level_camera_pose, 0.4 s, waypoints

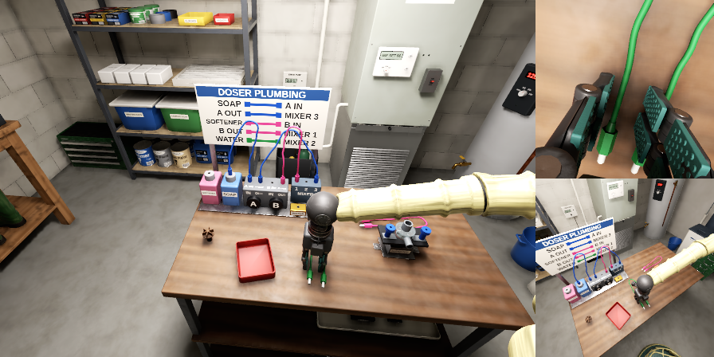R 141 708 465, 0 100 -1, 98 0 -20, 33. Camera 728, 0 63 78, 100 0 0
R535677366500600499598500480033

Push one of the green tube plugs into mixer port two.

R532677361499600499598500480030
